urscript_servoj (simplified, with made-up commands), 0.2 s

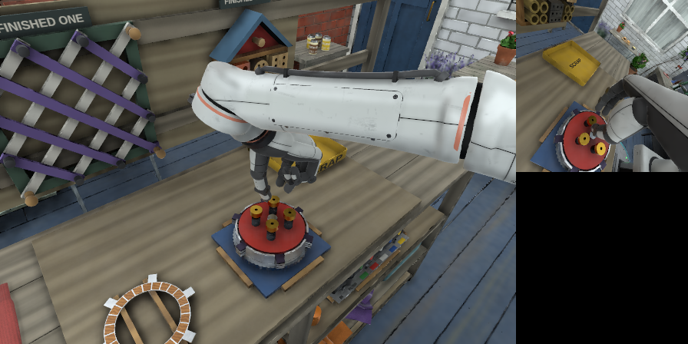R joints -18 14 88 -71 109 74, 596 30 166, 1 0 -100, 4 -100 0, 32, tips 21 39 177, 34 92 178, 9 92 178, -14 57 94, -30 55 85. Torso joints 403. Base. Camera 238 390 614, 59 -51 -63, -63 -77 3
servoj([-0.3115, 0.2378, 1.5290, -1.2381, 1.9048, 1.2942])
rq_move(196)
set_thumb([0.021, 0.039, 0.177])
set_index([0.034, 0.092, 0.178])
set_middle([0.009, 0.092, 0.178])
set_ring([-0.014, 0.057, 0.094])
set_little([-0.030, 0.055, 0.085])
set_torso([0.403])
set_base([0.000, 0.000, 0.0000])

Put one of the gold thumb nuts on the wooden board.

servoj([-0.3119, 0.2603, 1.5114, -1.2422, 1.9245, 1.2954])
rq_move(210)
set_thumb([0.021, 0.041, 0.177])
set_index([0.034, 0.091, 0.178])
set_middle([0.009, 0.091, 0.178])
set_ring([-0.015, 0.057, 0.094])
set_little([-0.029, 0.055, 0.085])
set_base([0.000, 0.000, -0.0002])
